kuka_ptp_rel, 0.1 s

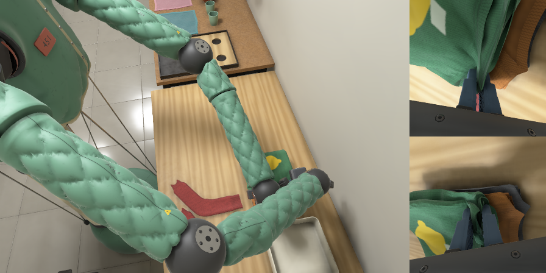R joints 65 37 -100 68 105 -52 -166, 840 -251 62, -8 37 -92, 10 -92 -38, 14. L joints 60 -13 -103 52 62 -90 79, 700 -266 63, 0 38 -92, 9 -92 -38, 6. Torso joints 931. Base. Camera 533 -663 1073, -1 56 -83, 99 -9 -6

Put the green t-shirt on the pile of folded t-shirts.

R: PTP_REL {A1 0.12, A2 0.21, A3 -0.04, A4 0.17, A5 -0.09, A6 -0.09, A7 0.28}
R: GRIP(34.6)
L: PTP_REL {A1 0.44, A2 -0.32, A3 -0.65, A4 -0.22, A5 0.83, A6 0.25, A7 0.13}
L: GRIP(31.6)
